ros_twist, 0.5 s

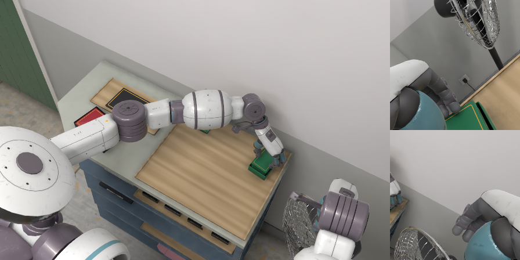R 565 -590 1318, 0 0 -100, 100 0 0, 76, tips 22 10 153, 30 107 155, 6 106 155. L 844 -314 940, 3 -1 -100, 6 100 0, 49, tips 21 -22 153, 30 -90 154, 6 -93 155. Base. Camera 6 -549 2267, 47 33 -81, 61 -79 3

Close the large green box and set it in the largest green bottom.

right_twist: {linear: {x: 0.000, y: 0.000, z: 0.000}, angular: {x: 0.00, y: 0.00, z: 0.00}}
right_gripper: {position: 0.076}
right_thumb: {thumb_x: 0.000, thumb_y: 0.000, thumb_z: 0.000}
right_index: {index_x: 0.000, index_y: 0.000, index_z: 0.000}
right_middle: {middle_x: 0.000, middle_y: 0.000, middle_z: 0.000}
left_twist: {linear: {x: -0.001, y: -0.001, z: -0.027}, angular: {x: 0.00, y: 0.00, z: 0.00}}
left_gripper: {position: 0.034}
left_thumb: {thumb_x: 0.000, thumb_y: 0.000, thumb_z: 0.000}
left_index: {index_x: 0.000, index_y: 0.000, index_z: 0.000}
left_middle: {middle_x: 0.000, middle_y: 0.000, middle_z: 0.000}
cmd_vel: {linear: {x: 0.000, y: 0.000}, angular: {z: 0.000}}
